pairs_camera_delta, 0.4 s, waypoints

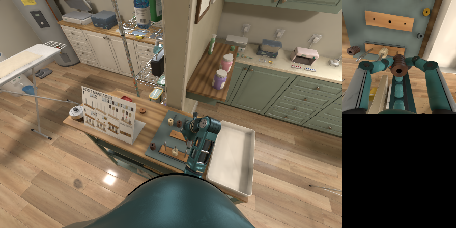R 101 146 751, 0 60 80, 71 56 -43, 30, tips 0 -23 152, 21 12 151, -21 12 152. Base. Camera 886, 0 -61 -79

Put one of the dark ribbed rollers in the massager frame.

position x=-15 y=+20 z=-16 rotation rx=-0.3 ry=+4.1 rz=+5.2 grip=-14 thumb thumb_x=+0 thumb_y=+15 thumb_z=-7 index index_x=-18 index_y=-11 index_z=-10 middle middle_x=+19 middle_y=-11 middle_z=-10
